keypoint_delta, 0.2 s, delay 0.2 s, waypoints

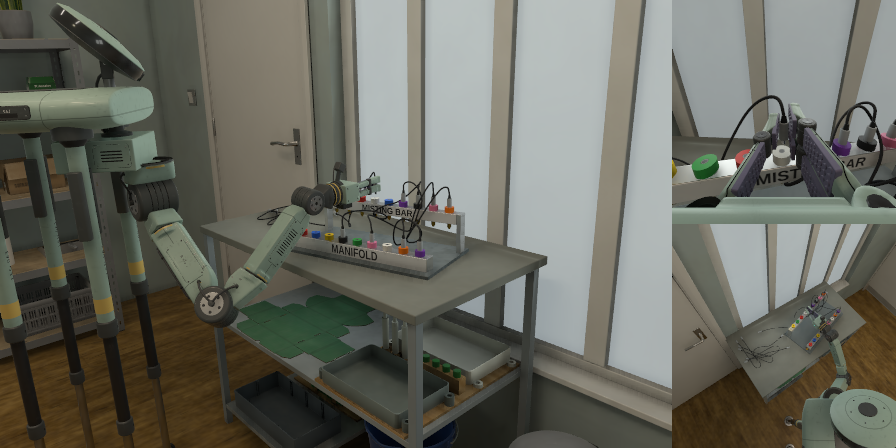R 94 334 1581, 75 -2 67, 67 -1 -75, 11. Base. Camera 1313, -1 27 96, 100 4 0

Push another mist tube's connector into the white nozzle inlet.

R498505501507500492493500508 B500500500
